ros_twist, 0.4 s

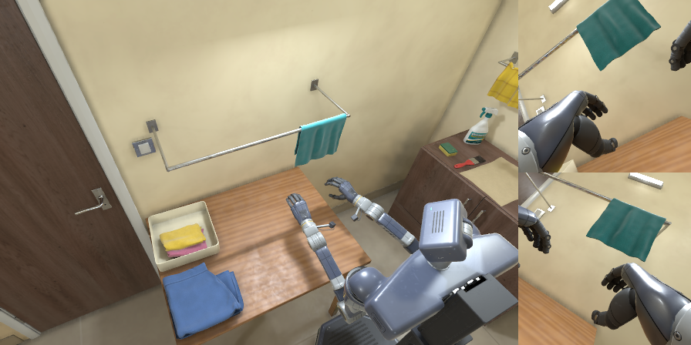R 611 -54 991, 77 35 -53, 52 13 84, 51, tips 15 14 125, 21 80 126, 4 80 126, -12 81 122, -27 83 109. L 610 138 988, 83 -11 -55, -55 -2 -83, 52, tips 15 -13 124, 21 -80 126, 4 -80 125, -13 -81 122, -28 -83 109. Base. Camera -152 697 2159, 63 -30 -72, -43 -90 0

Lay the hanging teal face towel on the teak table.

right_twist: {linear: {x: 0.016, y: -0.052, z: 0.079}, angular: {x: 0.15, y: -0.59, z: -0.06}}
right_gripper: {position: 0.051}
right_thumb: {thumb_x: 0.000, thumb_y: 0.000, thumb_z: 0.000}
right_index: {index_x: 0.000, index_y: 0.000, index_z: 0.000}
right_middle: {middle_x: 0.000, middle_y: 0.000, middle_z: 0.000}
right_ring: {ring_x: 0.000, ring_y: 0.000, ring_z: 0.000}
right_little: {little_x: 0.000, little_y: 0.000, little_z: 0.000}
left_twist: {linear: {x: 0.009, y: -0.052, z: 0.075}, angular: {x: -0.05, y: -0.61, z: 0.05}}
left_gripper: {position: 0.052}
left_thumb: {thumb_x: 0.000, thumb_y: 0.000, thumb_z: 0.000}
left_index: {index_x: 0.000, index_y: 0.000, index_z: 0.000}
left_middle: {middle_x: 0.000, middle_y: 0.000, middle_z: 0.000}
left_ring: {ring_x: 0.000, ring_y: 0.000, ring_z: 0.000}
left_little: {little_x: 0.000, little_y: 0.000, little_z: 0.000}
cmd_vel: {linear: {x: 0.000, y: 0.000}, angular: {z: 0.000}}
